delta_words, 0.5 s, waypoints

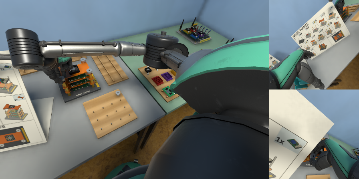R -236 362 324, 0 100 2, -19 -2 98, 14, tips 15 32 124, 24 60 125, 6 61 125, -10 42 56, -22 41 51. L -494 269 -116, 0 100 0, 29 0 -96, 96, tips 15 12 123, 21 -106 124, 4 -106 125, -13 -107 122, -28 -104 102. Base. Head -46 46. Camera 483, 7 78 62, 100 -9 0

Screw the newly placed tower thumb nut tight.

R up 4 ccw 30 open 3t500498500i500502500m500501500r500500500l500500500 L left 1 tipaway 0 B500500500
